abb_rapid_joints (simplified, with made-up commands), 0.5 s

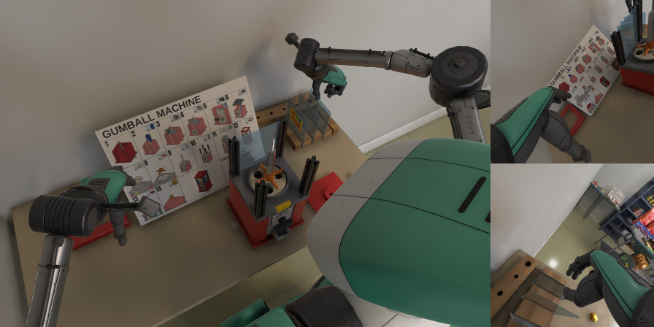R joints 121 36 -125 77 82 -96 129, 592 -338 171, 1 -1 -100, -7 -100 1, 22, tips 15 28 124, 24 65 125, 7 65 125, -10 40 66, -21 39 59. L joints 120 91 -85 125 97 -74 11, 431 300 316, 0 0 -100, -91 42 0, 96, tips 15 16 121, 21 -108 123, 4 -110 123, -13 -111 119, -28 -108 100. Torso joints 204. Base. Camera 58 255 925, 48 -29 -83, -50 -86 1
T_ROB_R: MoveAbsJ [120.7,36.5,-125.1,76.9,82.1,-95.8,129.3], v10, fine, tool0;
T_ROB_R: g_MoveTo 22.1;
T_ROB_R: Set_thumb [14.8,27.9,124.4];
T_ROB_R: Set_index [23.9,64.9,125.3];
T_ROB_R: Set_middle [6.7,65.1,125.4];
T_ROB_R: Set_ring [-9.6,40.2,66.1];
T_ROB_R: Set_little [-21.3,39.0,59.4];
T_ROB_L: MoveAbsJ [119.7,91.4,-84.6,125.0,97.4,-74.2,10.7], v10, fine, tool0;
T_ROB_L: g_MoveTo 96.0;
T_ROB_L: Set_thumb [15.2,15.9,121.1];
T_ROB_L: Set_index [21.3,-108.0,123.3];
T_ROB_L: Set_middle [4.1,-110.2,123.5];
T_ROB_L: Set_ring [-12.8,-111.0,119.5];
T_ROB_L: Set_little [-28.3,-108.4,99.5];
Set_torso [204.1];
Set_base [0.0,0.0,0.0];

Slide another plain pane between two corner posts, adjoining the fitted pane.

T_ROB_R: MoveAbsJ [116.9,34.5,-125.5,75.1,80.7,-94.8,131.3], v60, fine, tool0;
T_ROB_R: g_MoveTo 5.4;
T_ROB_R: Set_thumb [14.9,36.5,124.4];
T_ROB_R: Set_index [23.9,55.5,125.4];
T_ROB_R: Set_middle [6.8,54.6,125.5];
T_ROB_R: Set_ring [-9.7,40.2,65.9];
T_ROB_R: Set_little [-20.7,39.1,58.9];
T_ROB_L: Set_thumb [15.6,16.1,121.0];
T_ROB_L: Set_index [21.6,-112.0,120.7];
T_ROB_L: Set_middle [4.2,-110.4,123.5];
T_ROB_L: Set_ring [-12.7,-111.1,119.4];
T_ROB_L: Set_little [-28.3,-108.5,99.4];
Set_base [0.2,-0.1,0.0];
